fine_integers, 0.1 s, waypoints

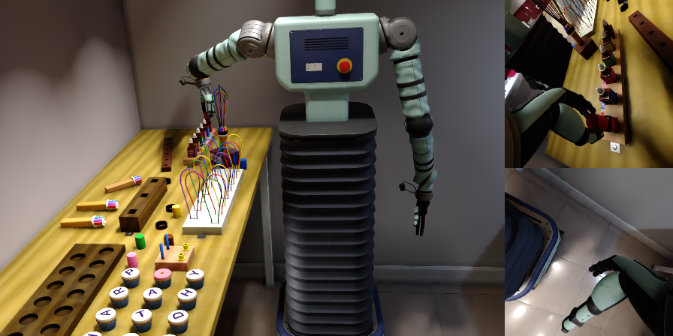R 56 -335 555, -67 24 -70, 64 -27 -72, 81, tips 13 -10 103, 18 89 104, 3 90 105. L 413 505 926, 15 13 -98, 73 65 20, 26, tips 12 -20 104, 20 -59 106, 6 -58 105. Base. Camera -1852 31 1588, 92 12 -37, 10 -99 -6
5583,-33495,55467,-20148,-13552,6046,8060,1262,-1036,10329,1783,8905,10426,339,8967,10526,41338,50514,92620,12426,27820,2830,2648,1198,-1964,10436,2019,-5947,10568,593,-5797,10548,0,0,0

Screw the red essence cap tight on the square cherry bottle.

5471,-33538,55457,-20132,-13544,6052,8060,1258,-1031,10331,1785,8896,10429,337,8960,10529,41330,50544,92661,6323,30214,3056,3565,1299,-1564,10436,2019,-6338,10562,593,-6392,10545,-3,-3,-2
